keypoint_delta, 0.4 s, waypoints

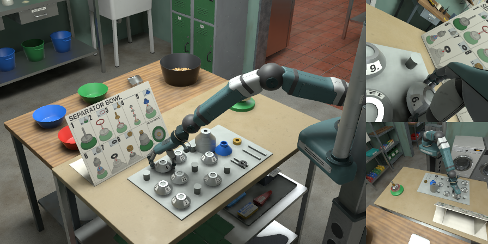R -85 1131 1376, -1 100 0, -100 -1 10, 68, tips 15 5 125, 24 88 126, 7 89 125. Base. Camera 1158, 0 55 83, 100 0 0

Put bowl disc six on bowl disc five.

R500486500484500502514500499t500505500i500496500m500497500 B500500500
